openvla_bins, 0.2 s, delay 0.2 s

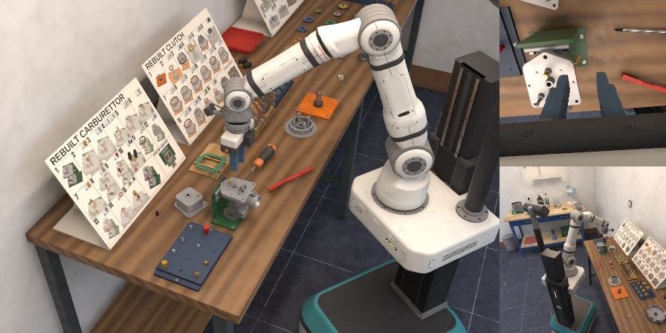R -34 -12 1700, -1 76 65, 42 -59 69, 30. Base. Camera 2119, 0 -75 -66

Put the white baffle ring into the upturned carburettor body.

147 107 154 129 130 128 70 128 128 128
